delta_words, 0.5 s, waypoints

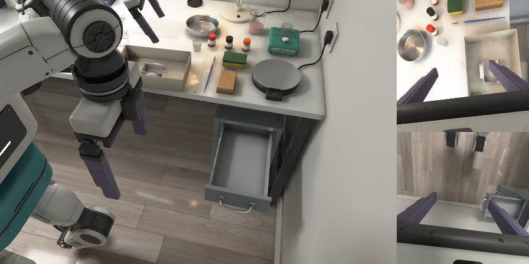R -120 435 304, 0 100 0, 21 0 98, 128. L -142 594 1011, 41 90 12, -8 17 -98, 128. Camera 1519, 1 76 64, 100 -1 0

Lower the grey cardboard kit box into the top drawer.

R right 0 L right 16 down 15 near 5 tipaway 1 cw 3 tipright 1
